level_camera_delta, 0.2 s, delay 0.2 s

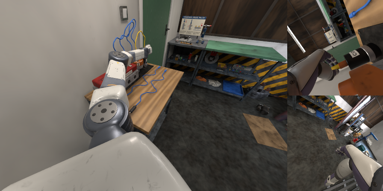R 522 345 45, 0 100 1, 90 0 44, 96, tips 15 -12 123, 21 106 124, 4 106 125, -13 107 122, -28 104 102. L 7 321 969, -45 24 86, -89 2 -46, 11, tips 12 -36 123, 21 -62 126, 2 -61 126, -14 -57 122, -29 -58 109. Base. Head 64 43. Camera 483, 0 68 73, 100 0 0

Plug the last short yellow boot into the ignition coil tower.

R500501504499500500500 L499519504499500496489t510455472i499528487m502517493r501508497l502503500 B500500500
